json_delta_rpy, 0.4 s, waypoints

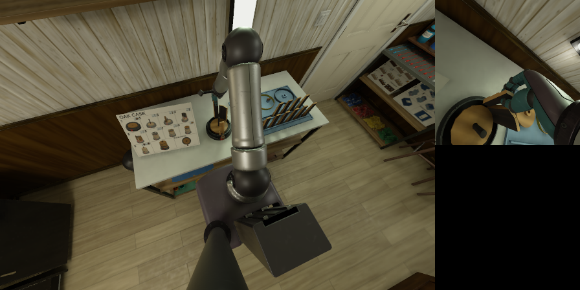R 619 -88 184, -9 -3 -100, 98 -16 -9, 7, tips 15 35 125, 24 56 125, 6 57 125, -10 42 58, -22 41 52. Base. Camera 1 130 919, 41 -15 -90, -35 -94 0

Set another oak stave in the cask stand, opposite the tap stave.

{"arm": {"position": {"x": -19.8, "y": 2.2, "z": -10.5}, "rotation": {"roll": -2.8, "pitch": -6.1, "yaw": -1.1}, "grip": 0.00, "thumb": {"thumb_x": 0.9, "thumb_y": 7.3, "thumb_z": -1.9}, "index": {"index_x": -0.7, "index_y": -3.1, "index_z": -1.1}, "middle": {"middle_x": -0.2, "middle_y": -3.3, "middle_z": -1.3}, "ring": {"ring_x": -0.2, "ring_y": 0.2, "ring_z": -0.1}, "little": {"little_x": 0.5, "little_y": -0.4, "little_z": 0.2}}}
